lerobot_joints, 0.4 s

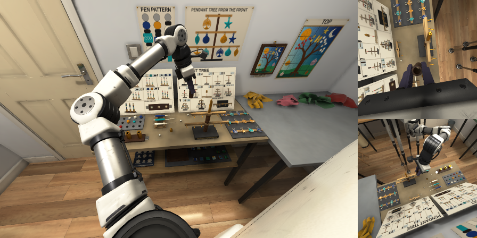R joints -14 107 69 81 65 96 30, 690 -322 272, -9 -32 -94, -97 26 1, 22. Torso joints 521. Base. Camera 246 -37 540, 68 -33 -66, -44 -90 0
{"j1.pos": -14.3, "j2.pos": 106.6, "j3.pos": 68.9, "j4.pos": 80.7, "j5.pos": 65.1, "j6.pos": 96.4, "j7.pos": 29.8, "grip.pos": 20, "t1.pos": 520.7, "forward.pos": 0.0, "left.pos": 0.0, "turn_left.pos": 0.0}

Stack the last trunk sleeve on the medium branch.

{"j1.pos": -5.2, "j2.pos": 108.9, "j3.pos": 69.6, "j4.pos": 74.6, "j5.pos": 64.5, "j6.pos": 97.3, "j7.pos": 31.6, "grip.pos": 0, "t1.pos": 520.6, "forward.pos": 0.0, "left.pos": 0.0, "turn_left.pos": 0.0}
